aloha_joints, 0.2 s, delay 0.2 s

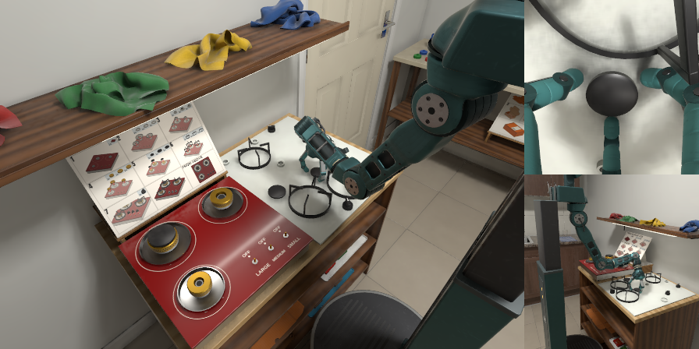R joints 14 20 84 -40 -95 -104, 471 -174 24, 1 0 -100, 12 99 0, 66, tips 0 -41 153, 36 21 153, -35 20 153. Torso joints 702. Base. Camera -42 585 834, 55 -50 -67, -71 -70 -6
[0.252, 0.346, 1.462, -0.698, -1.666, -1.817, 0.45, 0.000, -0.041, 0.153, 0.036, 0.021, 0.153, -0.035, 0.020, 0.153, 0.702, 0.000, 0.000, 0.000]

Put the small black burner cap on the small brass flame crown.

[0.252, 0.345, 1.461, -0.698, -1.665, -1.817, 0.27, 0.000, -0.027, 0.153, 0.024, 0.014, 0.153, -0.024, 0.014, 0.153, 0.702, 0.000, 0.000, 0.000]
